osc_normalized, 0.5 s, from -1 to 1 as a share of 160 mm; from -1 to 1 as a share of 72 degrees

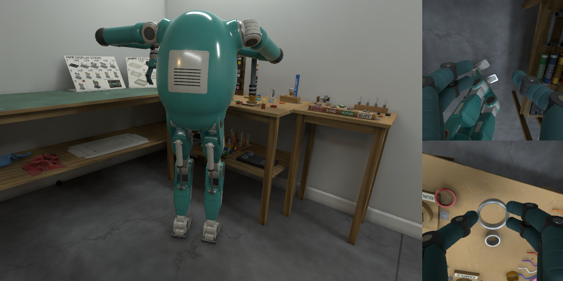R 357 -91 901, 0 2 -100, 18 98 2, 35, tips 0 -27 145, 12 25 146, -12 24 146. L 296 368 902, 1 0 -100, 85 -52 1, 50, tips 0 34 145, 12 -33 146, -12 -33 147. Base. Camera -1286 -305 1074, 93 17 -32, 19 -98 3

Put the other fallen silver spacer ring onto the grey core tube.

[0.000, 0.000, 0.000, 0.000, 0.000, 0.000, 0.68, 0.000, 0.000, 0.000, 0.000, 0.000, 0.000, 0.000, 0.000, 0.000, 0.000, 0.000, 0.000, 0.000, 0.000, 0.000, 0.20, 0.000, 0.000, 0.000, 0.000, 0.000, 0.000, 0.000, 0.000, 0.000, 0.000, 0.000, 0.000]
